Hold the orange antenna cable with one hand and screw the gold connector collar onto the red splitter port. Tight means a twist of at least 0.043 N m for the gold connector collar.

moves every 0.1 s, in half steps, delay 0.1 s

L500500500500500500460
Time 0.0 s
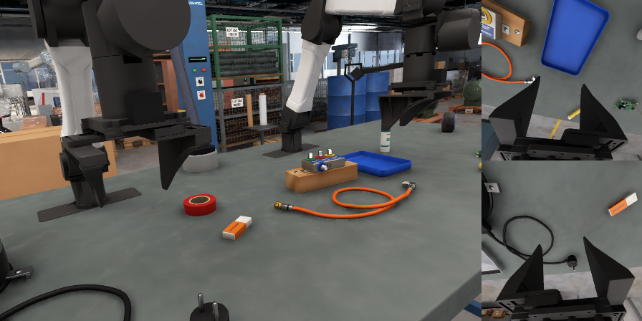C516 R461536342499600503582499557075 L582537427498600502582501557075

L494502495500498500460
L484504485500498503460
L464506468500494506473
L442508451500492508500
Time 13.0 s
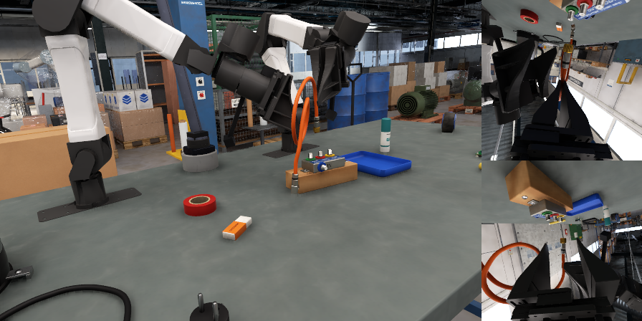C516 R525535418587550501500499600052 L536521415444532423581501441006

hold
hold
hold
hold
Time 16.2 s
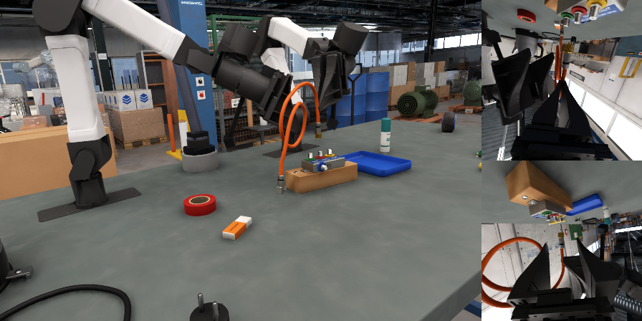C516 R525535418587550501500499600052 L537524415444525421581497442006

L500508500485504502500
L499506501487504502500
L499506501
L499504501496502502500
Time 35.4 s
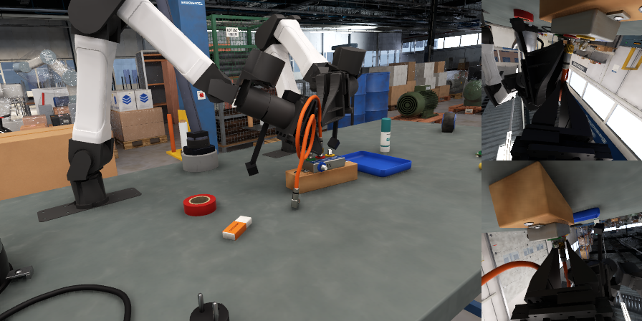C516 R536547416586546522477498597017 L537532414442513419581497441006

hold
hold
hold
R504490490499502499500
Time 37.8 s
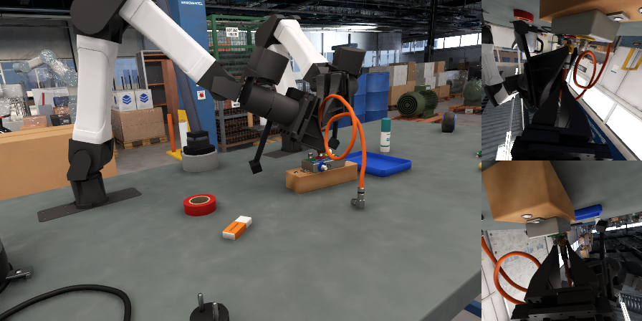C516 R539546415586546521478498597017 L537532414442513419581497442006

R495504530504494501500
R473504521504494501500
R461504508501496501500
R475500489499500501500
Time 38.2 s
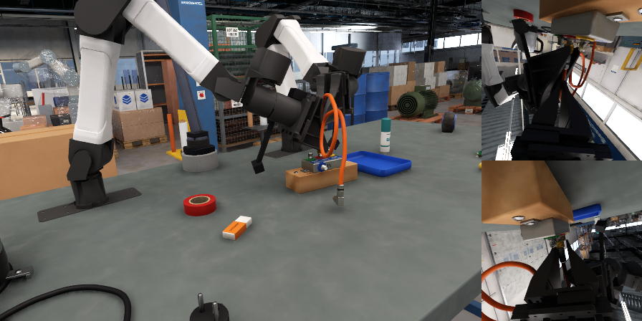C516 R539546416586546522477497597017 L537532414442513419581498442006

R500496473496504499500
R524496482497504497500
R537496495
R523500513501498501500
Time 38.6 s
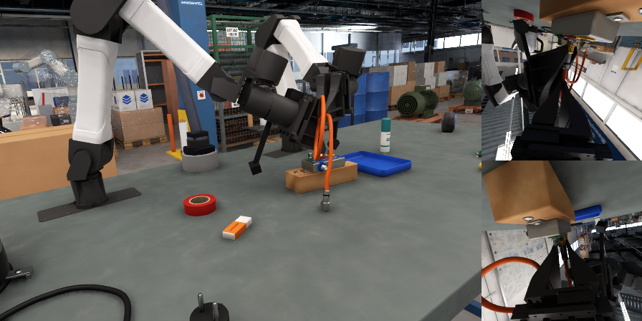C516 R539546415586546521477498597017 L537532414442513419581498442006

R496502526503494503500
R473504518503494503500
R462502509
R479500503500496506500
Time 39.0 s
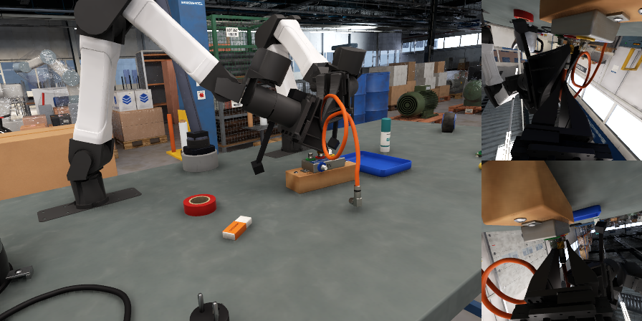C516 R539546416586546522476497597017 L537532414442513419581498442006

R506500500498494509496
R514498499
R511498502500496503496
R510498504
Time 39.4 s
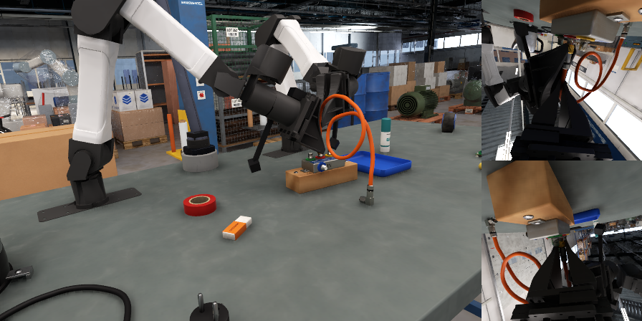C516 R538546415583550523475498597013 L537532414442513419581498442006

hold
R508498500501508499500
R508496500501520499500
R508496497499530499500
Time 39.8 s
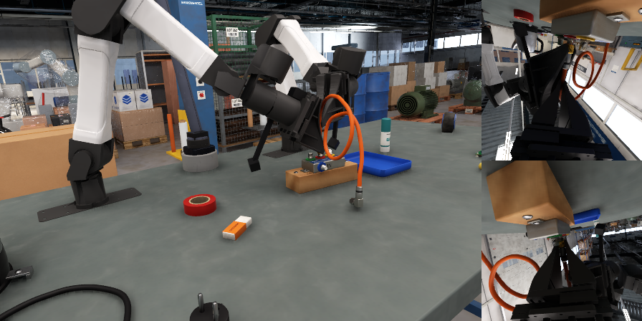C516 R538546416584551521478497597013 L537532414442513419581498442006

R508498497497536497500
R507496498498538496500
R505496497498540496500
R507496498498540496500
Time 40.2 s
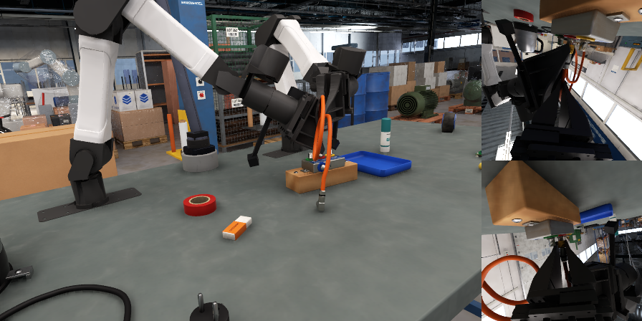C516 R538546415586552500500498600013 L537532414442513419581498442006

R507496498500538497500
R507496498500534497500
R507496498500530497500
R506496500501520499500
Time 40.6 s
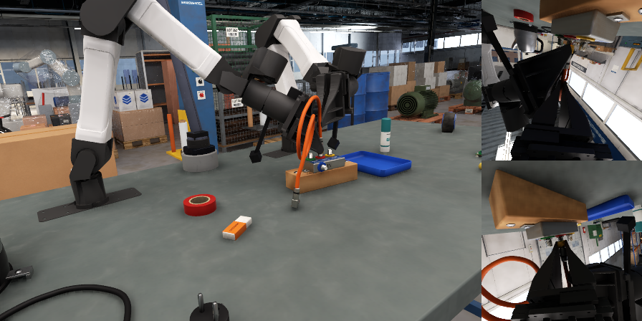C516 R538546415584551480524499597013 L537532414442513419581498442006

hold
hold
hold
hold
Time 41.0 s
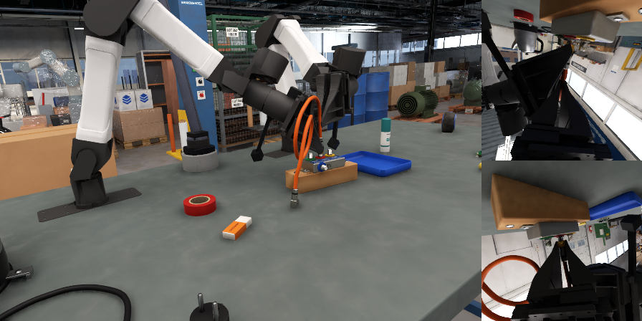C516 R538546414582551476529499596013 L537532414442513419581498442006

hold
hold
hold
hold
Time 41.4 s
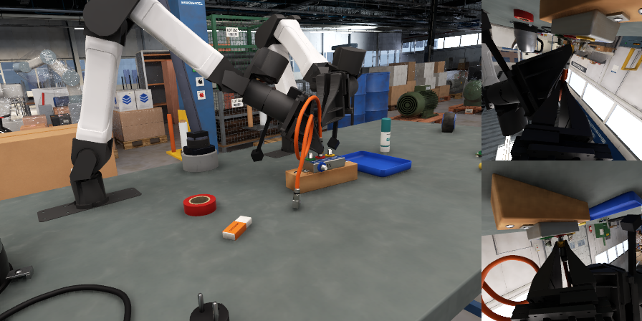C516 R538546414582551476529499596013 L537532414442513419581498442006

hold
hold
hold
hold
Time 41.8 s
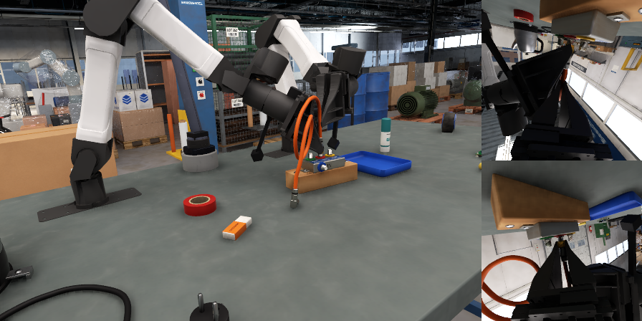C516 R538546414582551476529499596013 L537532414442513419581498442006

hold
hold
hold
hold
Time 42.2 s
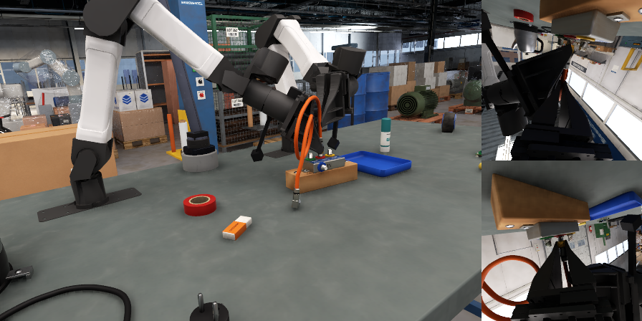C516 R538546414582551476529499596013 L537532414442513419581498442006

hold
hold
hold
hold
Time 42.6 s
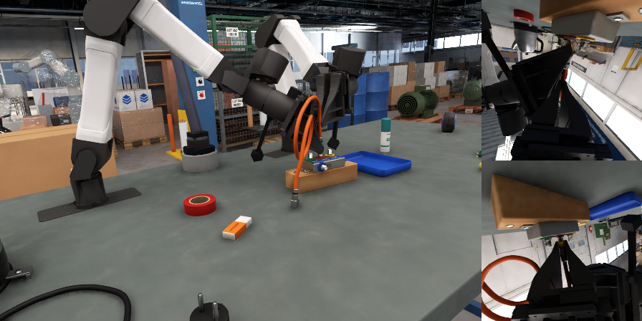C516 R538546414582551476529499596013 L537532414442513419581498442006

hold
hold
hold
hold
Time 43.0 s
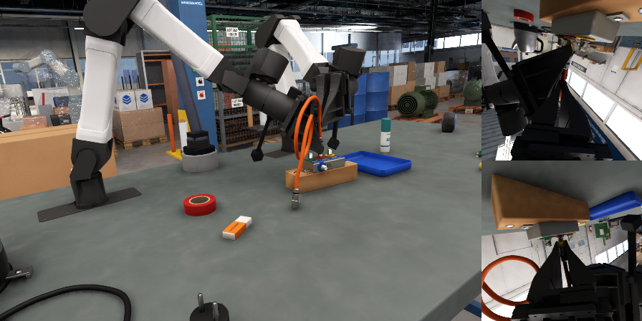C516 R538546414582551476529499596013 L537532414442513419581498442006

hold
hold
hold
hold
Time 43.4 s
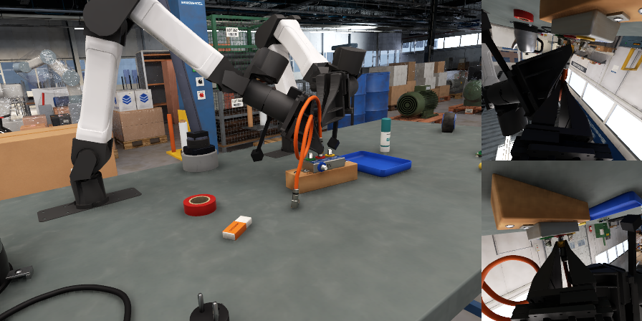C516 R538546414582551476529499596013 L537532414442513419581498442006

hold
hold
hold
hold
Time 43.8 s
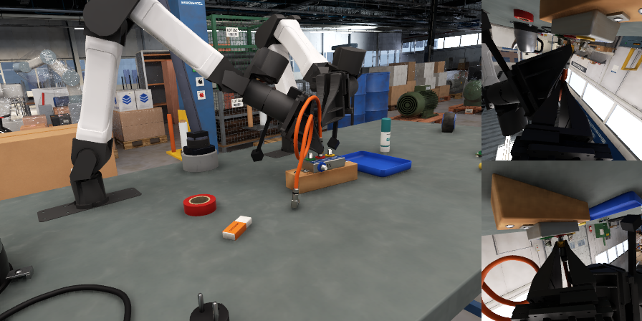C516 R538546414582551476529499596013 L537532414442513419581498442006

hold
hold
hold
hold
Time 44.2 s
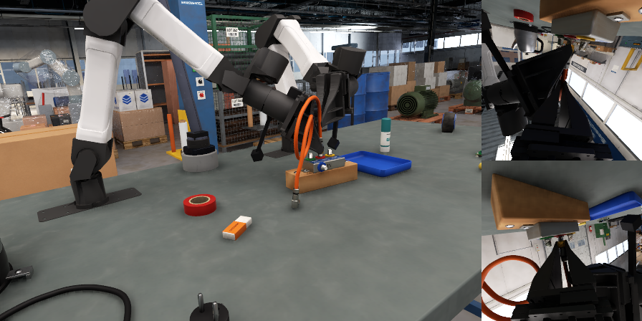C516 R538546414582551476529499596013 L537532414442513419581498442006

hold
hold
hold
R503498500500504500513 L497494497496502499520
R501498501
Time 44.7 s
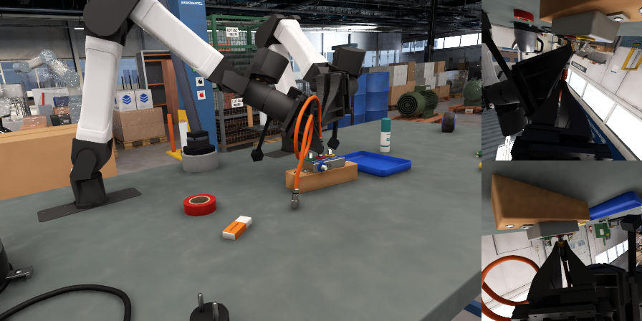C516 R538546414582551476529499596013 L537532414442513419581498442006

R501500501 L497496500
R501496501 L493498507
R493490505 L501496514
R482480508503502503500 L506490524
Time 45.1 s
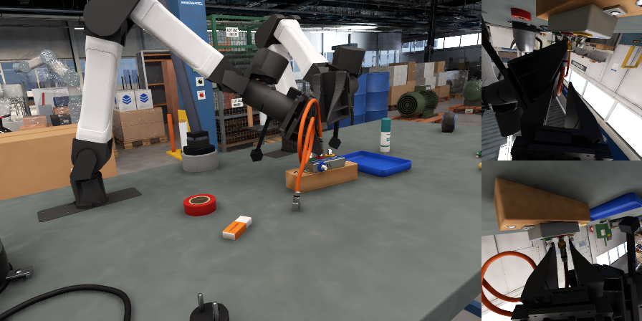C516 R537546415582552475530499595026 L538531414443513419582496442026

R461462513503500505500 L520480537
R446446516502500507500 L535470548500502500500
R440436522503500505500 L544466553499502499500
R439440520503502505500 L540468552
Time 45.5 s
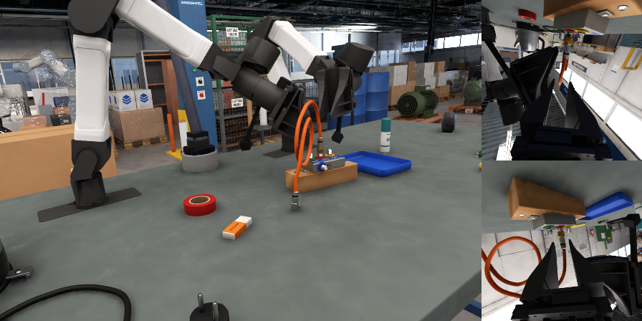C516 R530540417580555476530499595026 L543528422442513419581497442026

R448456516 L531474544
R464468513 L520476531
R481480507500500500500 L511482515
R489488503 L503488505
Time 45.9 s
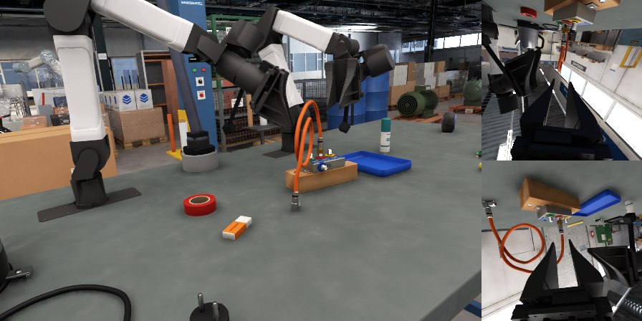C516 R522533420578558476530499595026 L548524430442513420581496441026

hold
hold
hold
hold
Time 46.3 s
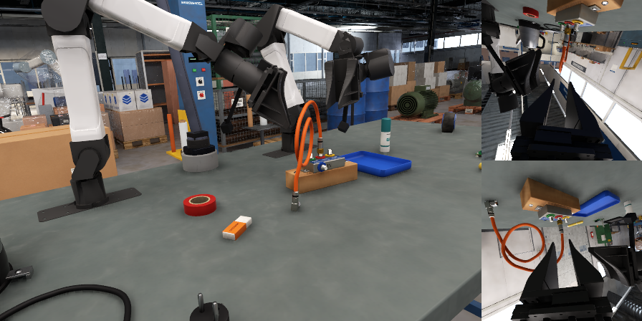C516 R521532420578558476530499595026 L548524430442514420581497441026

hold
hold
hold
hold
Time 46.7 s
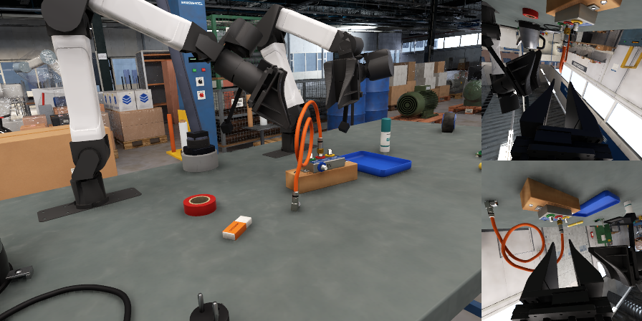C516 R521532420578558476530499595026 L548524430442514420580497441026

hold
hold
hold
hold
